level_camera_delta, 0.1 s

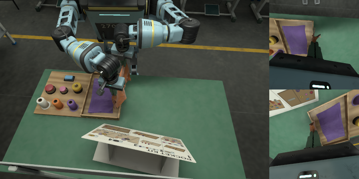R -99 712 419, 1 100 0, -97 1 24, 2. L -58 713 607, 0 100 -1, 97 0 -25, 2. Base. Camera 920, 0 85 52, 100 0 0

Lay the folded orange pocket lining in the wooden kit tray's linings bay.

R491494496499485500498 L465494503501485501498
